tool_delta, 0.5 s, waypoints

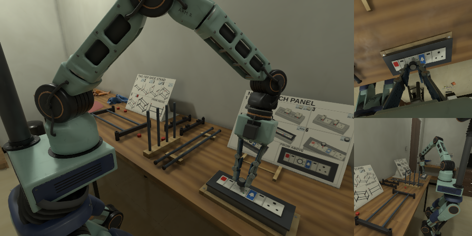R 201 350 417, -15 97 -17, 75 0 -66, 25. Base. Camera 445, 0 36 93, 100 -1 0

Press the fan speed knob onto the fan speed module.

R503500513500500500489 B500500500
